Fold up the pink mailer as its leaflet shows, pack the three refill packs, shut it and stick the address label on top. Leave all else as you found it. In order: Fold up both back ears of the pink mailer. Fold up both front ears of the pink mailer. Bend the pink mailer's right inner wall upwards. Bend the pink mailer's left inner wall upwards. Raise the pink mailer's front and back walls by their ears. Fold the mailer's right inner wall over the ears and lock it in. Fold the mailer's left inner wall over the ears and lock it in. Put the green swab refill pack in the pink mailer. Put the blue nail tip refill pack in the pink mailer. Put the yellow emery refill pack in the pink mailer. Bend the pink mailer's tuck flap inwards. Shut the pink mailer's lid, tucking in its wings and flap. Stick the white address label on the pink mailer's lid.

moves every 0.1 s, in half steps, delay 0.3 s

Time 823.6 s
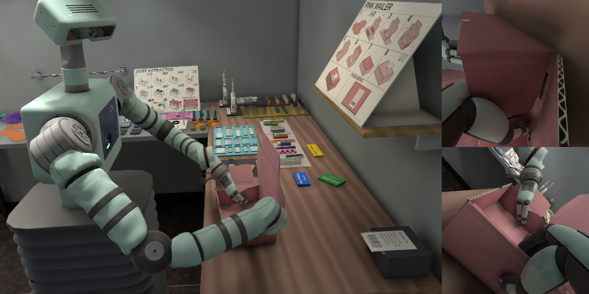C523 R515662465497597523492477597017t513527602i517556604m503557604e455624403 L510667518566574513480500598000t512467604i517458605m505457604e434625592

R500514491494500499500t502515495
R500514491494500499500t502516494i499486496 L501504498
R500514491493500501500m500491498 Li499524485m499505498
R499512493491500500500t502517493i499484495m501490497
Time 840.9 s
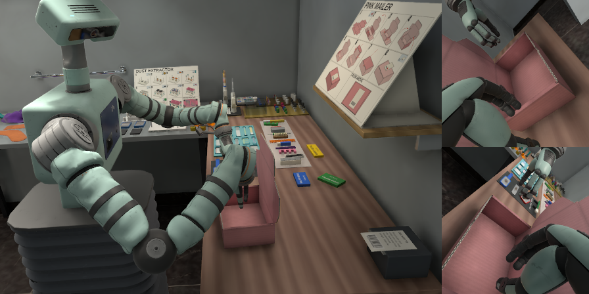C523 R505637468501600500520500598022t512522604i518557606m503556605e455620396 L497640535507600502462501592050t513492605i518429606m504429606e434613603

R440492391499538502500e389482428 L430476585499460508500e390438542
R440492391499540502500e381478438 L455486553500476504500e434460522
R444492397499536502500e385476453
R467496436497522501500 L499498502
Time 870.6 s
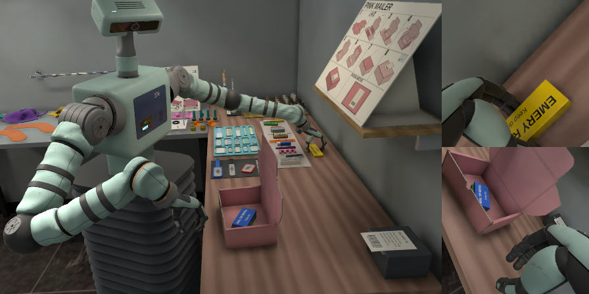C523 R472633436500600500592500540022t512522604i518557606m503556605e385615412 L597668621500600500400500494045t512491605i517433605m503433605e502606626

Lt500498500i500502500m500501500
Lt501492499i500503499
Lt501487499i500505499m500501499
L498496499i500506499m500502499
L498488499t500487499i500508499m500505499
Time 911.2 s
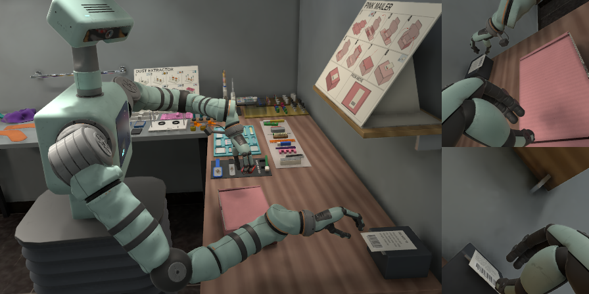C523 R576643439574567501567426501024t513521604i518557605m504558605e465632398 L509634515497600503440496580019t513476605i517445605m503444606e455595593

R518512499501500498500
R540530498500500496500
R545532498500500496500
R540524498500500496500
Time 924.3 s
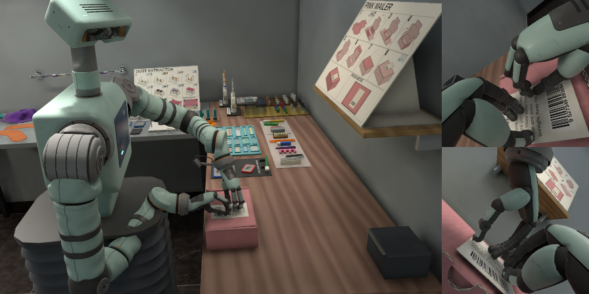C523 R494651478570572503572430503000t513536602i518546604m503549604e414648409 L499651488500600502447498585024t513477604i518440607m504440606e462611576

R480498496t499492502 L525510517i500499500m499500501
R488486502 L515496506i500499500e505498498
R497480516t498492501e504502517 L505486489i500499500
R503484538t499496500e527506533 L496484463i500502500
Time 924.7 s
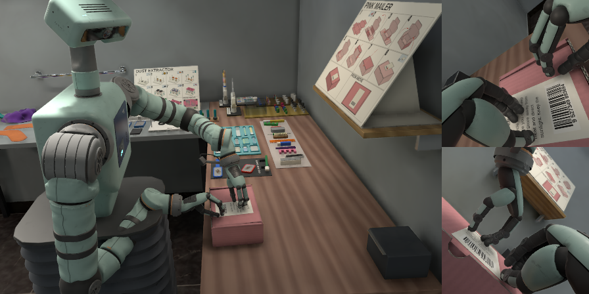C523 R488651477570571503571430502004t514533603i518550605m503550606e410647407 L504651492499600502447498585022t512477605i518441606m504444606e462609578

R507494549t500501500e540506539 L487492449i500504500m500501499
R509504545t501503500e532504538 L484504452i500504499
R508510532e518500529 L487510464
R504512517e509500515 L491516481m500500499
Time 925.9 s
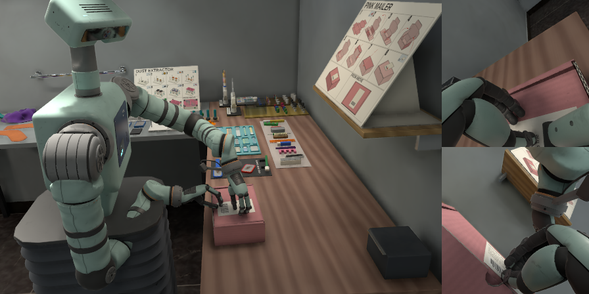C523 R488651489570571503571430503004t512533603i518550605m503550606e416648418 L504651481498600503447496584021t513480605i518446604m503447604e468611567

R527446422490500518500t500487499i500515500m500514499e503500499 L492442579t500515500i500485500m500487499
R529456417502502490500t500485500i500517501m500517500e513502445 L491448586t500518500i500484499m500485499
R531460413513502471500t500483500i500518500m500517500e516498398 L494452589i500489500
R533462409518502462500i500512500m500513500e513488379 L497452588
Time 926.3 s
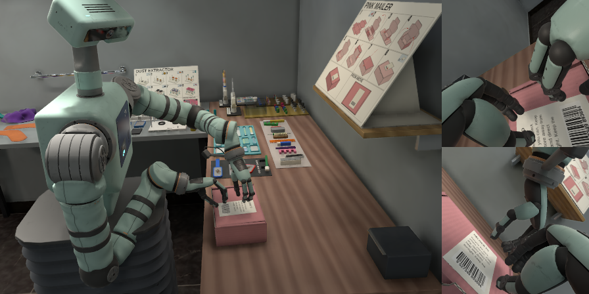C523 R491641479551586495586450509019t513523605i518554605m503554606e416648420 L507641490498600503446497584029t513480604i518440606m504439606e467604575

R528468425516500468500m500507500e508482397 L497460573i500498500
R515480461508500482500e503488447 L496478540
R502492490e501496487
L499498502
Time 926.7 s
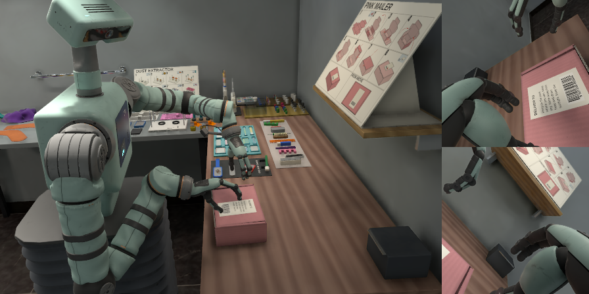C523 R498632461564577500577436505057t513505605i518574606m503574605e419647402 L506631509499600503446497584060t513497604i518424606m504424605e458594590

hold
hold
hold
R494498498
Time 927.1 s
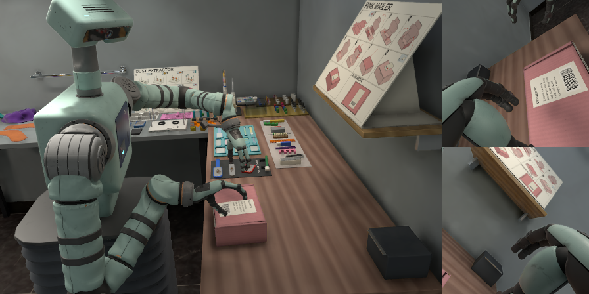C523 R501630456570572503572430502062t513502605i518576606m503576605e419645395 L506628514498600503447497584062t513498604i518424605m504424605e455591594

hold
hold
hold
R497504516489500519500t500504500i500497500m500496500 L500506491t500494500i500504500m500505500
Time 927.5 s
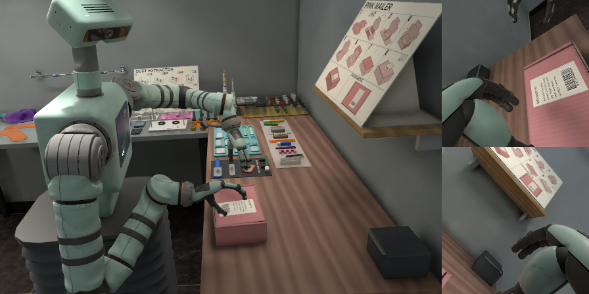C523 R500630456570572503572430502062t513502605i518576606m503576605e419645395 L506628514498600503447496584062t513498604i518424605m504424605e455591594

R496510535479500539500t500510500i500491500m500490500 L501516483t500489500i500510500m500510500
R494512545474498545500t500512500i500489500m500488500 L502522481500498500500t500487500i500512500m500512500
R494512545475496542500t500511500i500489500m500488500e516504614 L502520481t500488500i500512500m500512500
R490514544t500510500i500488500m500487500e509498565 L501520478t500490500i500512500m500512500
R487514540502498501500t500510500i500487500m500487500e501500513 L499520478500498500500t500491500i500505500m500505500
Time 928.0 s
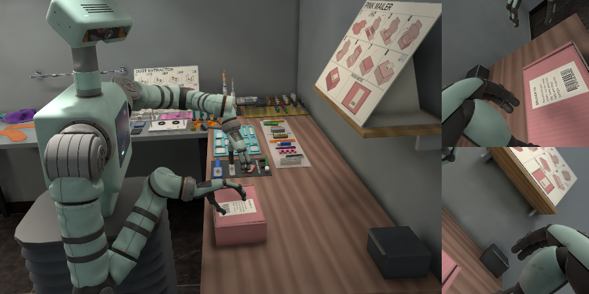C523 R500631459559581497581442507055t513506605i518573606m503572606e420648405 L506630512498600503447496584053t513493604i518428605m504428605e456593592

R488516534510498487500t500510500i500488500m500492500 L500518476501496498500t500498500i500505500m500505500
R488518534513498480500t500510500i500493500m500494500 L500518476t500497500i500503500
R487518536514498478500t500502499i500496499m500497499 L501520478m500501500
R486518538514498478500t500506498i500494498m500495499 L501520478500498500500t500492498i500506498m500503499
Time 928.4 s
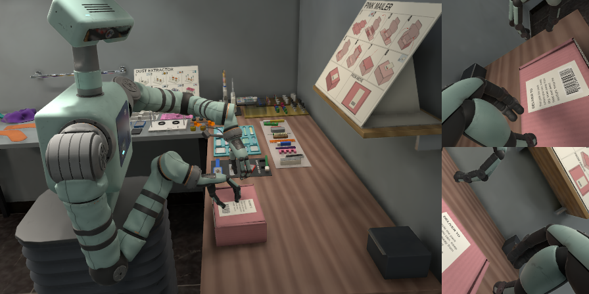C523 R497635469544589489589458514026t513519605i518558606m503556606e422648420 L507636508498600503445496584026t513480604i518442605m504442605e458597589

R488518538514498478500t500501500i500499500m500499500 L502518481t500499500i500501500m500501500
R489518536513496480500t500504500i500498500m500499500 L502518481i500499500
R492520534512496481500t500506499i500497499m500499499e512500492 L499518482t500502501
R495520531508498486500t500499500i500501500m500501500e515500500 L498518484500498500500
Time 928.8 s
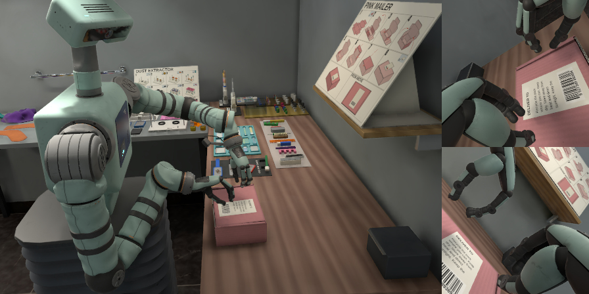C523 R495639478558581498581442510011t513526604i518549605m503550605e421648415 L507641503498600503444496583019t513476604i518446605m504444605e460601585

R501518527505500493500t500499500 L497516486
R504518526t500498501 L497516488
R504518526 L497516488
R504518521 L498516488
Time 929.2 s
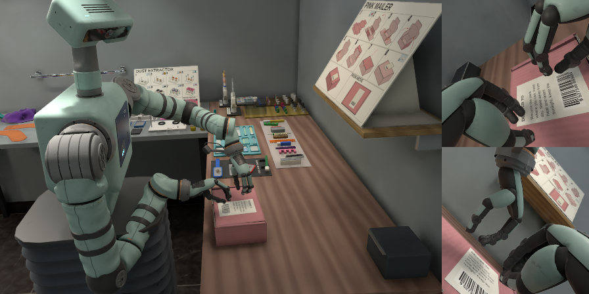C523 R494644486569573505572431506004t513531604i518547604m503549605e423648414 L507645500498600503443496582019t513477605i518445605m504445605e461605582

R503518512 L499518493
R500518504 L500518496
R493510501 L503510499
R488506502t500496501 L507508503500500500500m500498501
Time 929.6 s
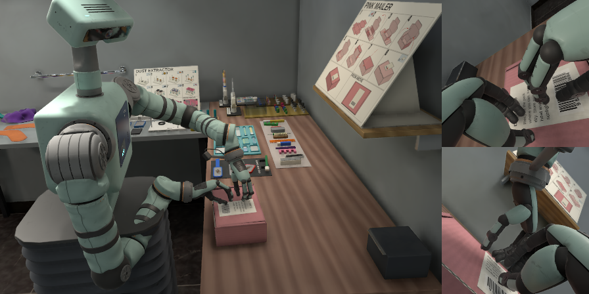C523 R496649492569572506572431505009t513529604i518549605m503550605e424648418 L507649497498600503443496582019t513477605i518445605m504445605e461607580

R481502505t500493502 L518506510i500498501
R478502506t499492502 L525504513m499496502
R486502503t499491502 L517494505i500496502
Rt499489502 L504484491m499495502
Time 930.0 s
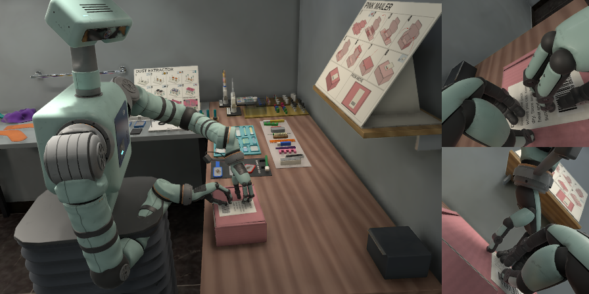C523 R494651492569572506572430505003t513534603i518549605m503550605e424648419 L508651497498600502443497582017t513477605i518447604m504447604e461609579

R496500498t499488503 L493484466
Rt500487503 L484488447i500500499m501500500
Rt500486503 L480498450i500501499m501502499
Rt500485503 L484508462
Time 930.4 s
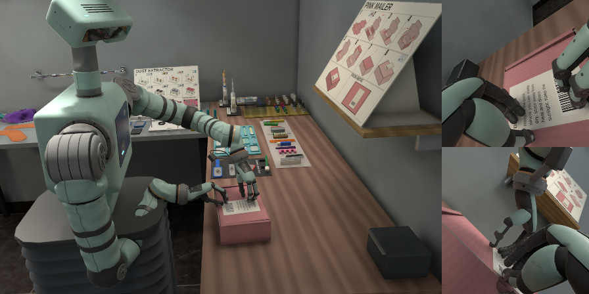C523 R492651494569572506572431505003t513534603i518549605m503550605e421648419 L511650498498600503443497582020t513477605i518444606m503444606e462607579

Rt499484504 L490512478
Rt499484504 L496512489
Rt499483504 L504508495
Rt499482503 L511506496
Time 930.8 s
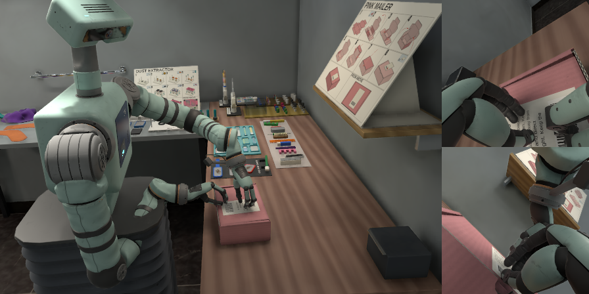C523 R491651493569572506572430505004t513533603i518549605m503550605e421648419 L508650488498600503443496582020t513477605i518444605m504444605e466609572

Rt499481503 L521504496m499497502
R502500494498500504500t499480503 L527498499i500496502
R512472472489500519500e500500500 L517470521t499499500m499496502
R521442446480500537500t498477502i500503500m500502500e495500511 L501440548t499502499i500493501m500493501
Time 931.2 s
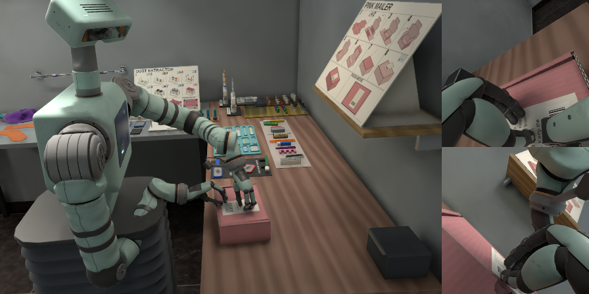C523 R491651494569572506572430505005t513533604i518549605m503550605e421648419 L509651486498600502443497582018t513477605i518448604m504447604e466610571

R525434428482498538500t499483499i500509500m500508500e495498515 L488430573t500508500i500492500m500491500e479458565
R523442416486500527500t500495498i500514500m500513500e498500506 L482438588t500513500i500488499m501488499
R524452408498502499500t501497498i500517500m500515500e506502457 L480446596t500517500i500485499m500485499
R526458404511502474500t500494499i500517500m500517500e508498401 L483450599t500518500i500483500m500483500
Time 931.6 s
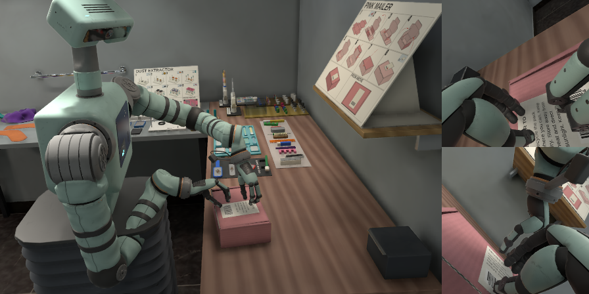C523 R494645487558581500581442510022t512516607i518550605m503551605e421648420 L512645491498600503443497582022t513477605i518443606m503443606e467605574

R527458403518500464500t500488500i500517500m500518500e506488374 L484452598t500514500
R524460410518500464500i500512500m500514500e502478379 L485454590m500493500
R513476445510500476500i500507500 L491470557
R503492482 L496486520
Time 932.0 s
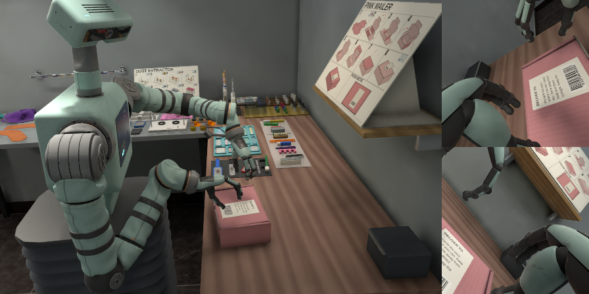C523 R500635468556583500582444511047t513508605i518568605m503567605e422648410 L509633512499600502443497582056t513494605i518426606m503426605e457596591

R501498498
R500498500500502500500
hold
hold
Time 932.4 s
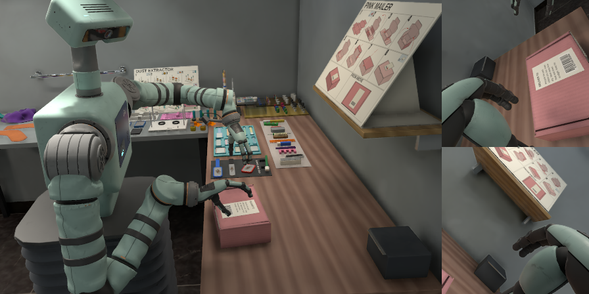C523 R503629456569572507571430506070t512498605i518581605m503581605e422645393 L507627524498600503443497582071t513502605i518420606m503419605e449588599

hold
hold
hold
hold
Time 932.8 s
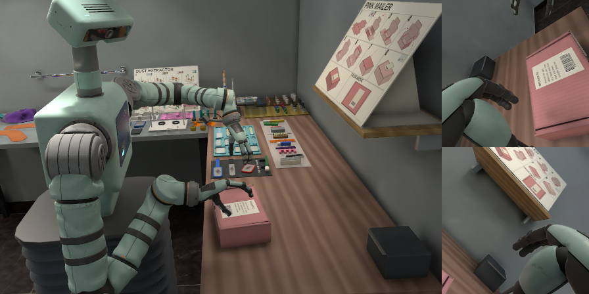C523 R504629456569572506572430505071t512498605i518581605m503581605e422645394 L507627524498600503443497582071t513503605i518420606m503419605e449588599

hold
hold
hold
hold
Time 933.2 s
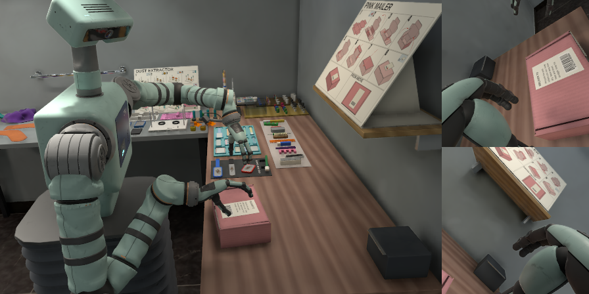C523 R504629456569572506572430505071t512498605i518581605m503581605e422645394 L507627524498600503443497582071t513503605i518420606m503419605e449588599

hold
hold
hold
hold
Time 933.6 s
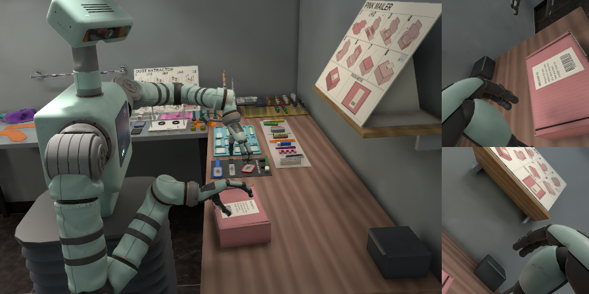C523 R504629456569572506572430505071t512498605i518581605m503581605e422645394 L507627524498600503443497582071t513503605i518420606m503419605e449588599

done
